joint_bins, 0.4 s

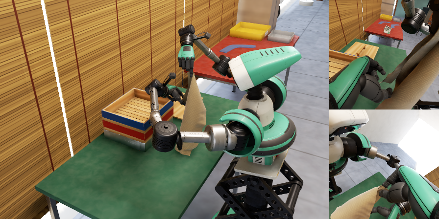R joints 105 23 -49 84 132 -96 -31, 371 8 445, -18 20 -96, -40 88 25, 0, tips 13 40 125, 17 52 126, 7 45 63, -10 43 56, -22 42 51. L joints 107 45 -86 99 141 -63 2, 410 -7 281, -62 -33 -71, -47 88 1, 24, tips 15 -20 124, 15 -74 125, 6 -44 74, -10 -40 66, -22 -39 60. Torso joints 214. Base. Camera -245 1289 1095, 44 -74 -51, -86 -51 -1

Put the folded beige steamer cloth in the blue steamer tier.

128 128 128 128 128 128 128 0 128 128 128 128 128 128 128 128 128 128 128 128 128 128 128 128 128 128 128 128 128 128 37 128 126 128 128 132 128 128 128 128 128 128 128 128 128 128 128 128 128 128
